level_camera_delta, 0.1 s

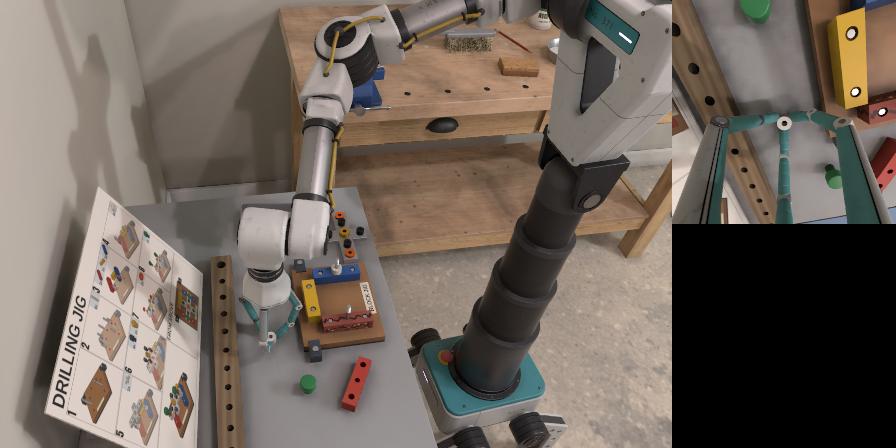R -79 933 599, 0 100 0, 82 0 -57, 18, tips 0 -15 199, 13 7 199, -13 8 199. Camera 944, 4 72 70, 100 -5 0

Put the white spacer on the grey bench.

R500500500500500500501t500499500i501501500m499501500
